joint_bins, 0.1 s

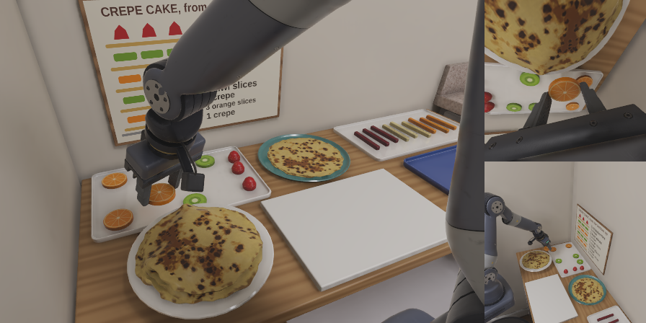R joints -11 26 102 -3 27 6, 528 85 109, 42 5 -91, -13 99 0, 53. Torso joints 507. Base. Camera 107 256 437, 64 -55 -53, -65 -76 -1

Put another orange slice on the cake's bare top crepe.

120 118 142 118 124 145 118 128 128 128 128
